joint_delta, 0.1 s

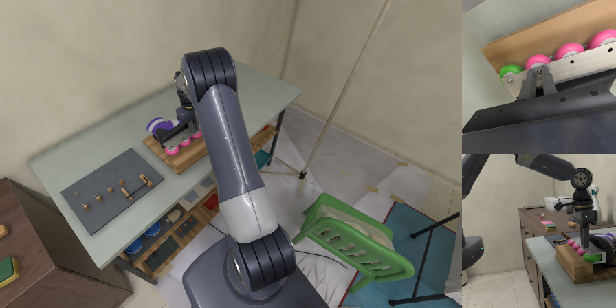R joints 11 55 62 1 64 157, 610 -90 99, 0 0 -100, -19 98 0, 15. Torso joints 511. Base. Camera -5 143 720, 52 -36 -78, -55 -83 1

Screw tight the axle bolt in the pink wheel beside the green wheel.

R498501501496497234500 B500500500
